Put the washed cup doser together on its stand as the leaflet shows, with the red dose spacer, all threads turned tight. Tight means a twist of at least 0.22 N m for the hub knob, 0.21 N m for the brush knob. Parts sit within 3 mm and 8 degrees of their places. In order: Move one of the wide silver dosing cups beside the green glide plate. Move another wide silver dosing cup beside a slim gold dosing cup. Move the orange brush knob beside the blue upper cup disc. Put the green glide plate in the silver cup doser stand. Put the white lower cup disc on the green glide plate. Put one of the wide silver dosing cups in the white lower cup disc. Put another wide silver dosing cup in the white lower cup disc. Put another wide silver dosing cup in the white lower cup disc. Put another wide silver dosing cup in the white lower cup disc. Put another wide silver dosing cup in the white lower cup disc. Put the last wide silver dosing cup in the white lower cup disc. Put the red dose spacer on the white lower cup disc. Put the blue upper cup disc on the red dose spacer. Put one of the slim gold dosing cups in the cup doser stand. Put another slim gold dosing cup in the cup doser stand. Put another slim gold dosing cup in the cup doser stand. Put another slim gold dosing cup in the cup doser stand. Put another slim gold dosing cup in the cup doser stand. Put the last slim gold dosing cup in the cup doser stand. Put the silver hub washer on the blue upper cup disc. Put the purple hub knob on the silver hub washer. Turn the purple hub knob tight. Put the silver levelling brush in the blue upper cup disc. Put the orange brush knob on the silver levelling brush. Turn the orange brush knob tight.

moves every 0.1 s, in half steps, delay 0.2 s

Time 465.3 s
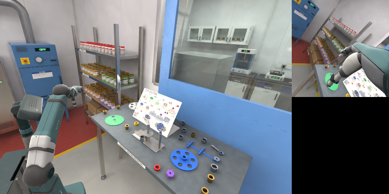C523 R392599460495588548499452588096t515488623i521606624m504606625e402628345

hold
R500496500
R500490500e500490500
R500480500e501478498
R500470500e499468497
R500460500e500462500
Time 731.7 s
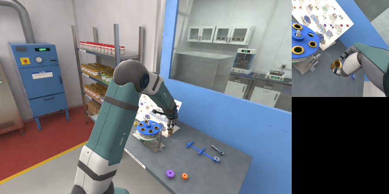C523 R542627436500600500551500586017t515523624i515567626m507545563e492527347

R428474614502480501500
R432502611500482500500
R445548587500486500500
R464584556502492501500
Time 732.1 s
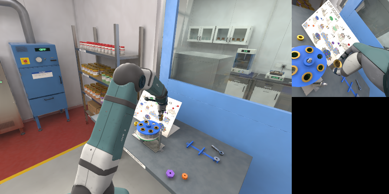C523 R530620457500600500540500592017t515523624i515567626m507545563e490531355

R481582526
R494562508
R497534501
R498514499
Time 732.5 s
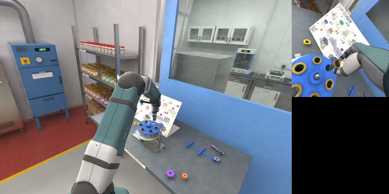C523 R523633470500600499533501594017t515523624i515567626m507545563e490540367

hold
hold
R503502499502502501500
R503506499501504503500
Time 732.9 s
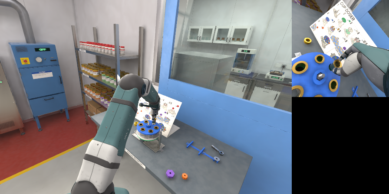C523 R522637470500600500533500594017t515523624i515567626m507545563e491542369

R503516499
R502528501499502502500
R500534500
R500530500
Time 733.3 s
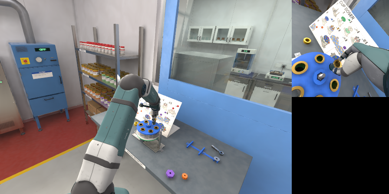C523 R523640470499600500535500594017t515523624i515567626m507545563e491543370

R500518500
hold
hold
R500496500t501508499i501492498
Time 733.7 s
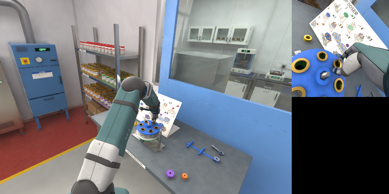C523 R523645470498600500535501594017t515523624i515567626m507545563e492545372

R500490500t500503499i500497499
R500478500t500499500i500501500
R501470498t500497500i500503500
R501468498t500495500i500505500
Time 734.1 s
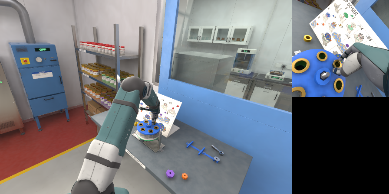C523 R523644470498600500535501594018t515523625i515567626m507545563e492545371

R500470500t500489500i500513500m500499505
R500482500t500493500i500511500m500498507
R498494499m500499509
Ri500501500
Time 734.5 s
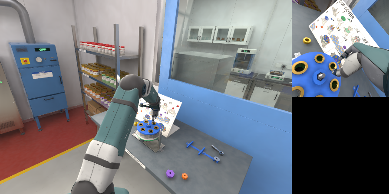C523 R523637470498600500535500593030t515515625i514577626m507544565e491542369

Rm499501504
hold
Rt500497500i500504500
Rt500490501i500512501m500500501
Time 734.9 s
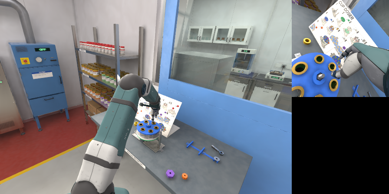C523 R522637470498600500535501594033t515513624i515580626m506543573e491542369

Rt500481500i500520499
Rt501479499i501520498
Rt501485497
Rt500492498
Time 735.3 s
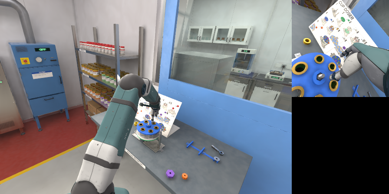C523 R522637470498600500535501594061t515495625i515600625m506543574e491542369

hold
Ri500501500
R503500499t500507501i500493501
R520504490501502498500t500512501i500485500
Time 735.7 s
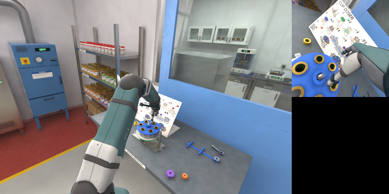C523 R522637470498600500535501594071t515488623i515605624m506543574e491542369

R543510479500504496500t500514501i500487501
R575516463498506495500t500511497i500492497
R598522451497508492500t500511491i500490486
R613526443497510492500t501513483i501488482
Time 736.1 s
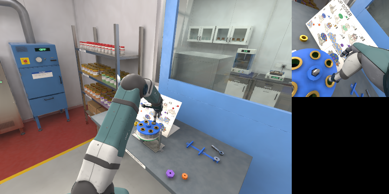C523 R531639466501600500538500593049t515503624i515590625m506543574e494542368

R620526439498510490500t501510487i501493488
R622526438498510490500t499502499i500499500m500500499
R622526438495510491500t500501497i500500499m500500501
R623526437495510491500t499500499i500498498m501500500
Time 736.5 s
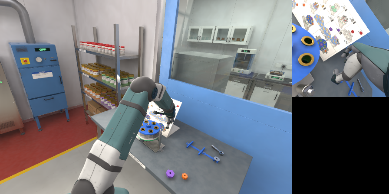C523 R556645454507600498544499590031t516515610i516579610m506543574e504544365

R623526437495510491500t499504497i500496497m500500498
R623526437495510491500t499505499i500495498m500500497
R622526438495510491500t500499500i500502500m500500501
R622528438495508491500t501498498i500503499m500500502
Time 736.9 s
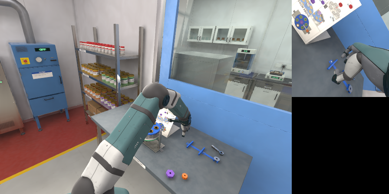C523 R581650441512599493551499586026t515518609i516575608m506544572e515549362

R623528437495508491500
R622530438495508491500
R617538440494506493500
R602558449494506493500
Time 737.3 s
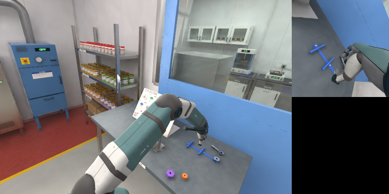C523 R604655429517598489556500583029t516516607i516578607m506543574e524556360

R582574457496506494500
R554572470
R530558483
R512532494501502498500
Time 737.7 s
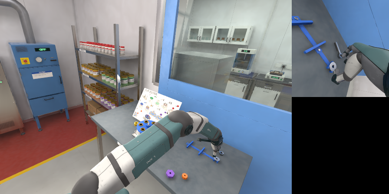C523 R623668419519597485559501580030t516516607i516578607m506543574e535571358

R504512497
hold
hold
hold
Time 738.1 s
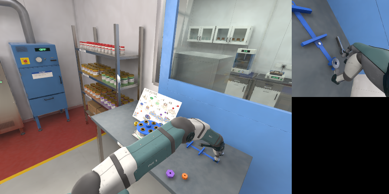C523 R626674418520597485560500580030t516516607i516578607m506543574e538578357

hold
R499498502
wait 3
R500510500
R500520500
R499524502
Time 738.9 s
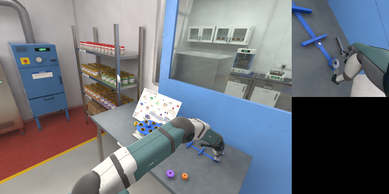C523 R626675418520597485560500580030t516516607i516578607m506543574e538578358

R499520502
R500512500
R500504500
hold
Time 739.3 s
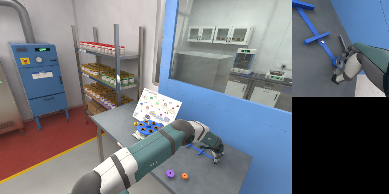C523 R626679418520597485560500580030t516516607i516578607m506543574e539581358

hold
Rt500504499i500495500
Rt500505499
hold
Rt501504500i501495500
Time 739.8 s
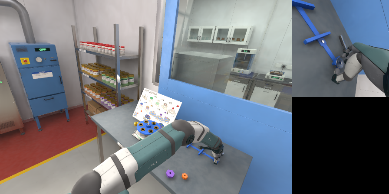C523 R626679418520597485560500580025t516519606i516574607m506543574e539581358

hold
Ri501495500
Rt499497500i500495500
Rt500499500i500499500
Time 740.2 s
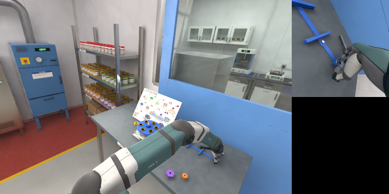C523 R626679418520597485560500580020t517522606i517570607m506543574e539581358

Rt500502499i500499499m500500497
hold
Rt500503500i500498500m500500497
R500496500t500502500m500500497
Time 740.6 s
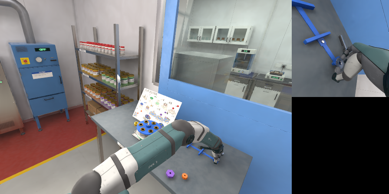C523 R626679418520597485560500580019t517522606i517568607m506544572e539581358

R500488500m500500497
R500470500t500502499m500500497
R497448501t500503499i501496499m500500497
R487420505500498500500
